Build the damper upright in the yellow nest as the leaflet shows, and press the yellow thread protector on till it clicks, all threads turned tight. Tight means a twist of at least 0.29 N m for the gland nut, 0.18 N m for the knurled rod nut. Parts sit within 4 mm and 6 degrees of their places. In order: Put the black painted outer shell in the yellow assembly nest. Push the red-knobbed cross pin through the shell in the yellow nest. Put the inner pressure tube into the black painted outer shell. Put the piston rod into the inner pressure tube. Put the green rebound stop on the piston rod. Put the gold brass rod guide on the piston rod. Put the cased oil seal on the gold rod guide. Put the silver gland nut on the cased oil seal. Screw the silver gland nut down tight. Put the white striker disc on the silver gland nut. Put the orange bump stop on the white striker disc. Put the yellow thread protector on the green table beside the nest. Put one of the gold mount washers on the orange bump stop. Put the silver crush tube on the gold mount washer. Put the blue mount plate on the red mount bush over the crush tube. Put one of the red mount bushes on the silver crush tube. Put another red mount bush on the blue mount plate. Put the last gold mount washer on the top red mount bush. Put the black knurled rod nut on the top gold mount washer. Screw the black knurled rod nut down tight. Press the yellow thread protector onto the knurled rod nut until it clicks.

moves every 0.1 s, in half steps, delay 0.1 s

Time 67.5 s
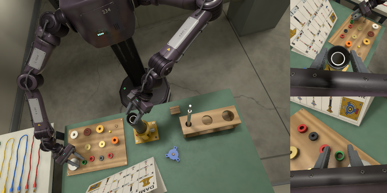C564 R352745262560567456441500419040e326649355 L447681305442566452437501578053e540618392

hold
hold
L520494518
L542492535500500500482
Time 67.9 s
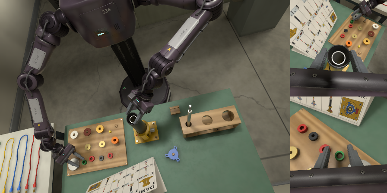C564 R352745262560567456441500419040e326649355 L448681305442566452437501578053e540618392

L567494542
L585500543
L595510531500498500500
L596518519502496501500
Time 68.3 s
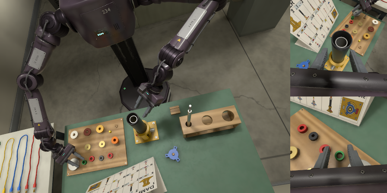C564 R352745262560567456441500419040e326649355 L459680312442566452437502578051e548618405

L599524512502496501500e519502551
L599524510500496500500e514500546
L599522510500496500500
L601526512502496499500
